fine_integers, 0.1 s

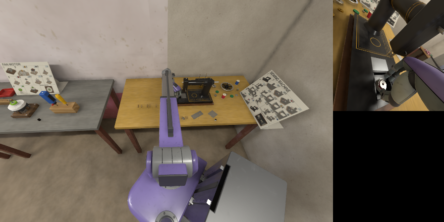R 377 -611 848, -6 7 -100, -100 5 7, 28, tips 15 26 122, 24 69 123, 7 69 123, -9 32 78, -18 32 70. Base. Head -55 53. Camera -2 108 1669, 34 -49 -80, -82 -57 0
37695,-61124,84840,-21609,22724,1450,2812,1503,2595,12179,2360,6902,12280,673,6912,12251,-868,3152,7834,-1808,3214,7011,0,0,0,-9631,9260

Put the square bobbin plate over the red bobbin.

36841,-60344,86828,-21737,23093,723,2775,1510,2633,12160,2352,6941,12279,676,6919,12248,-868,3135,7772,-1765,3259,7047,-1,18,0,-9631,9260
